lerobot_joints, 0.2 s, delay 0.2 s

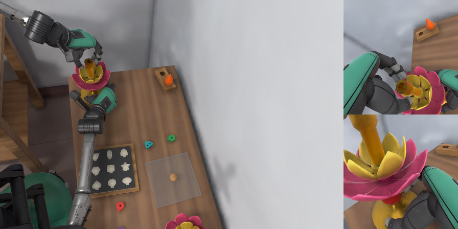R joints 57 4 -72 81 -143 33 -113, 471 272 833, -20 72 -66, 93 36 10, 57, tips 17 10 125, 24 81 125, 7 83 125, -10 41 62, -21 40 56. L joints 140 76 -120 130 68 -80 74, 466 283 994, -1 -1 -100, -93 -35 1, 34, tips 15 -22 124, 24 -72 125, 7 -71 125, -10 -40 65, -21 -39 58. Torso joints 211. Base. Camera 412 -317 1741, 28 40 -87, 92 -37 13
{"right_j1.pos": 56.9, "right_j2.pos": 3.7, "right_j3.pos": -72.1, "right_j4.pos": 81.1, "right_j5.pos": -142.8, "right_j6.pos": 32.7, "right_j7.pos": -113.3, "right_grip.pos": 60, "right_thumb_x.pos": 16.8, "right_thumb_y.pos": 9.6, "right_thumb_z.pos": 124.5, "right_index_x.pos": 23.6, "right_index_y.pos": 80.8, "right_index_z.pos": 125.5, "right_middle_x.pos": 7.3, "right_middle_y.pos": 82.6, "right_middle_z.pos": 124.7, "right_ring_x.pos": -9.7, "right_ring_y.pos": 40.8, "right_ring_z.pos": 61.8, "right_little_x.pos": -21.5, "right_little_y.pos": 40.2, "right_little_z.pos": 55.6, "left_j1.pos": 139.8, "left_j2.pos": 76.4, "left_j3.pos": -120.2, "left_j4.pos": 129.8, "left_j5.pos": 68.1, "left_j6.pos": -80.5, "left_j7.pos": 74.5, "left_grip.pos": 36, "left_thumb_x.pos": 14.8, "left_thumb_y.pos": -22.1, "left_thumb_z.pos": 124.1, "left_index_x.pos": 23.6, "left_index_y.pos": -71.6, "left_index_z.pos": 125.3, "left_middle_x.pos": 6.6, "left_middle_y.pos": -71.4, "left_middle_z.pos": 125.0, "left_ring_x.pos": -9.7, "left_ring_y.pos": -40.2, "left_ring_z.pos": 65.2, "left_little_x.pos": -21.5, "left_little_y.pos": -39.2, "left_little_z.pos": 57.8, "t1.pos": 211.0, "forward.pos": 0.0, "left.pos": 0.0, "turn_left.pos": 0.0}

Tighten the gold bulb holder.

{"right_j1.pos": 56.7, "right_j2.pos": 3.4, "right_j3.pos": -72.4, "right_j4.pos": 80.3, "right_j5.pos": -143.1, "right_j6.pos": 32.4, "right_j7.pos": -113.3, "right_grip.pos": 44, "right_thumb_x.pos": 14.8, "right_thumb_y.pos": 15.5, "right_thumb_z.pos": 124.5, "right_index_x.pos": 23.6, "right_index_y.pos": 80.6, "right_index_z.pos": 125.5, "right_middle_x.pos": 6.4, "right_middle_y.pos": 80.1, "right_middle_z.pos": 124.6, "right_ring_x.pos": -9.7, "right_ring_y.pos": 41.8, "right_ring_z.pos": 59.8, "right_little_x.pos": -21.6, "right_little_y.pos": 40.2, "right_little_z.pos": 53.5, "left_j1.pos": 133.9, "left_j2.pos": 54.8, "left_j3.pos": -118.0, "left_j4.pos": 117.4, "left_j5.pos": 79.1, "left_j6.pos": -106.2, "left_j7.pos": 127.7, "left_grip.pos": 30, "left_thumb_x.pos": 14.8, "left_thumb_y.pos": -26.1, "left_thumb_z.pos": 124.1, "left_index_x.pos": 23.6, "left_index_y.pos": -66.6, "left_index_z.pos": 125.3, "left_middle_x.pos": 6.6, "left_middle_y.pos": -67.4, "left_middle_z.pos": 124.9, "left_ring_x.pos": -9.7, "left_ring_y.pos": -40.1, "left_ring_z.pos": 66.0, "left_little_x.pos": -21.4, "left_little_y.pos": -39.2, "left_little_z.pos": 58.6, "t1.pos": 211.4, "forward.pos": -0.1, "left.pos": 0.1, "turn_left.pos": 0.0}
